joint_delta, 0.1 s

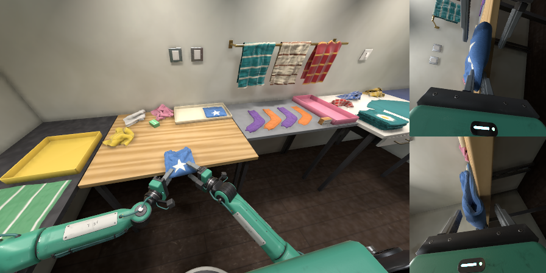R joints 2 17 -28 114 -150 22 80, 569 -34 792, 78 62 -7, -9 -1 -100, 79. L joints 50 44 -93 116 -48 -46 18, 570 57 792, 85 -53 -7, -8 -1 -100, 14. Torso joints 539. Base. Head -12 38. Camera 138 -17 1342, 77 -16 -62, -21 -98 0

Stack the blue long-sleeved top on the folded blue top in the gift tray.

R500500500500500500499494 L500500500500501500499495 B500500500
